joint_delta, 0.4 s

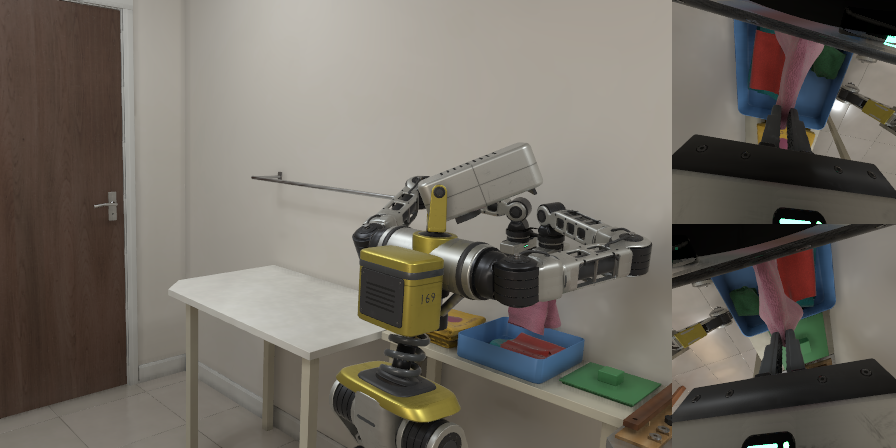R joints 98 22 -84 92 91 -97 -20, 468 -50 237, 13 0 -99, 99 0 13, 7. L joints 115 21 -105 93 106 -81 -21, 467 51 238, 14 0 -99, -99 0 -14, 10. Torso joints 398. Base. Camera -1001 -917 649, 62 77 -16, 78 -62 4

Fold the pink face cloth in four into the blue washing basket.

R499503500503498500498499 L501500500501500498501496 B529501555
